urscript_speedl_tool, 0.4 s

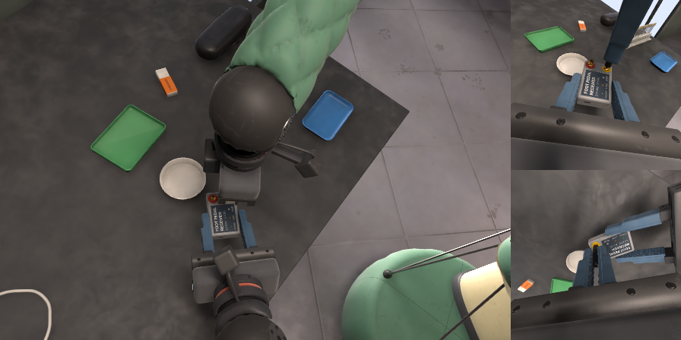R 48 571 248, 0 100 0, -2 0 -100, 8. L 41 611 210, -14 40 90, 99 0 16, 44. Camera 700, 13 89 44, 99 -14 0

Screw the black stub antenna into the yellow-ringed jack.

speedl(in_tool([0.000, -0.001, 0.001, 0.00, 0.01, 1.89]), a=5) # right
rq_move(255) # right
speedl(in_tool([0.000, 0.000, 0.001, 0.00, 0.00, 0.00]), a=5) # left
rq_move(175) # left
